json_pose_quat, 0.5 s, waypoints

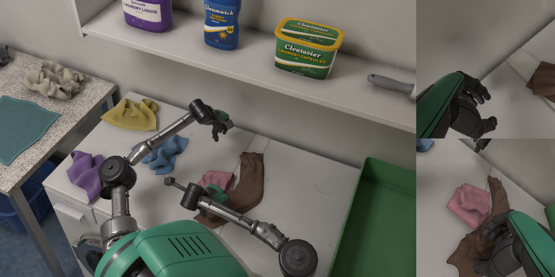R 441 214 900, 1 0 -100, 99 11 1, 44, tips 15 17 124, 21 76 125, 4 76 126, -13 76 122, -28 79 109. L 687 385 936, 1 -1 -100, -98 -18 -1, 31, tips 15 -24 124, 21 -70 125, 4 -70 126, -12 -71 122, -28 -73 109. Base. Camera -160 -311 2066, 52 46 -72, 67 -74 0
{"right": {"position": [0.441, 0.214, 0.900], "rotation": [0.003, 0.667, 0.745, 0.006], "gripper": 0.044, "thumb": [0.015, 0.017, 0.124], "index": [0.021, 0.076, 0.125], "middle": [0.004, 0.076, 0.126], "ring": [-0.013, 0.076, 0.122], "little": [-0.028, 0.079, 0.109]}, "left": {"position": [0.687, 0.385, 0.936], "rotation": [0.001, 0.769, -0.639, 0.007], "gripper": 0.031, "thumb": [0.015, -0.024, 0.124], "index": [0.021, -0.070, 0.125], "middle": [0.004, -0.070, 0.126], "ring": [-0.012, -0.071, 0.122], "little": [-0.028, -0.073, 0.109]}, "base": [0.000, 0.000, 0.000]}

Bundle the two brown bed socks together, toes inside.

{"right": {"position": [0.435, 0.217, 0.871], "rotation": [0.029, 0.686, 0.726, 0.032]}, "left": {"gripper": 0.032, "thumb": [0.015, -0.023, 0.124]}}
